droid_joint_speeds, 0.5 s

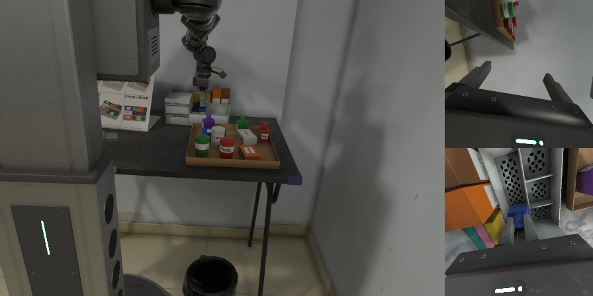R joints 81 3 -139 23 -56 39 40, 688 -273 797, 0 0 -100, -100 6 0, 20. L joints 9 28 -122 119 46 0 -115, 81 -57 826, 30 -95 -9, -30 -18 94, 110. Torso joints 742. Base. Camera -674 -302 1193, 91 -5 -41, -2 -100 6

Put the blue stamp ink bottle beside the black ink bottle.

[0.00, 0.00, -0.02, 0.00, 0.01, 0.01, -0.01, 0.68, 0.00, 0.00, 0.00, 0.00, 0.00, 0.00, 0.00, 0.00, 0.000, 0.000, 0.000, 0.000]
